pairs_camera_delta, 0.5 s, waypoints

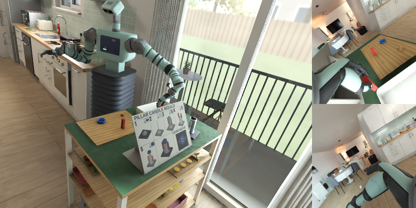R -803 -362 1419, 30 62 -72, -92 -1 -39, 81, tips 13 -10 103, 18 89 104, 3 90 105. L 27 19 1303, -30 78 55, 68 -23 70, 15, tips 13 -25 104, 20 -51 105, 5 -54 105. Base. Camera 723, 16 -90 -42

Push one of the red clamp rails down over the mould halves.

R: position x=+0 y=+0 z=+0 rotation rx=+0.0 ry=+0.1 rz=-0.1 | L: position x=+63 y=-2 z=+6 rotation rx=+2.1 ry=-30.0 rz=-15.3 grip=-14 thumb thumb_x=+0 thumb_y=-5 thumb_z=-1 index index_x=-1 index_y=+2 index_z=-1 middle middle_x=+0 middle_y=+4 middle_z=-1 | base forward=+0 left=+0 turn_left=+0.0
